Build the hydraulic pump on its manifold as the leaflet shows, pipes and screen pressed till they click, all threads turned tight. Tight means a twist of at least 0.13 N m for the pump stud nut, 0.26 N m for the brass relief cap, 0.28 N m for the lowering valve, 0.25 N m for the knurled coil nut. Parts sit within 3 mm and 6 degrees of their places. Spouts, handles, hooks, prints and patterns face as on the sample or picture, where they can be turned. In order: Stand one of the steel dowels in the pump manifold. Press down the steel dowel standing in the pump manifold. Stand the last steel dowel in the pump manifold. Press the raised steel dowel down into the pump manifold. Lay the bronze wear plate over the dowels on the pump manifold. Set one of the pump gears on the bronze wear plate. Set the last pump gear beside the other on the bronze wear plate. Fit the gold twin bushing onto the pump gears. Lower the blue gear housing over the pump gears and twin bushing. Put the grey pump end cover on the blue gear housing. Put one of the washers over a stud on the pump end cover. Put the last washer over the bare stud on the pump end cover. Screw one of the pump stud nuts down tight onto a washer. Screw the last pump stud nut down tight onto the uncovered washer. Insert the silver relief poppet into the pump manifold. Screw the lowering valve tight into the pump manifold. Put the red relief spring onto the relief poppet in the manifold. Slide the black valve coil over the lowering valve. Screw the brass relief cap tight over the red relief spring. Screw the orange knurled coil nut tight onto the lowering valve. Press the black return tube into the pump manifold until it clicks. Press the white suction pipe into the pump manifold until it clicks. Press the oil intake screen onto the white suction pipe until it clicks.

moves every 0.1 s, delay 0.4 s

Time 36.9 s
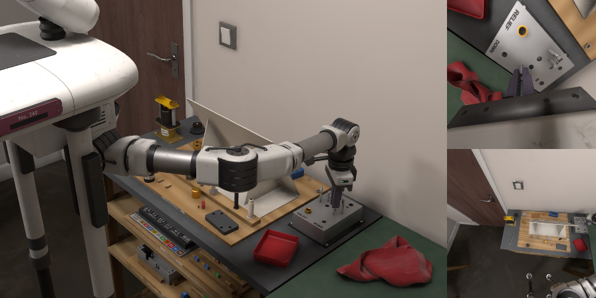C530 R575733575500600500492500600006e503668520

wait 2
R500496500
R500491501
R500487503
R499488505
R499494506
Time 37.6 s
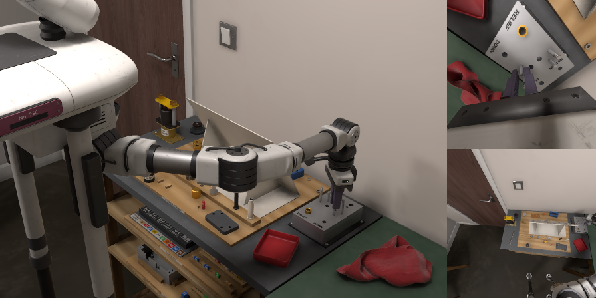C530 R575732575500600500492500600013e503667520

R499500507
R499505504
R500508501
R500510500
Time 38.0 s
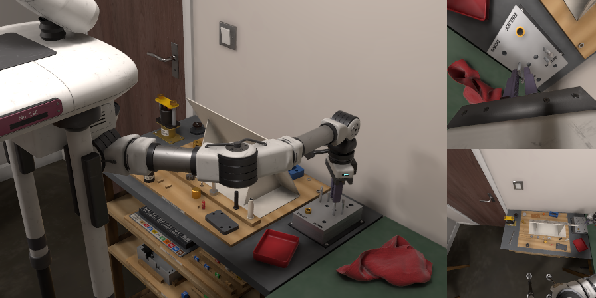C530 R575728576500600500492500600013e503665521

R500512500
R500516501
R500520501
R499523500
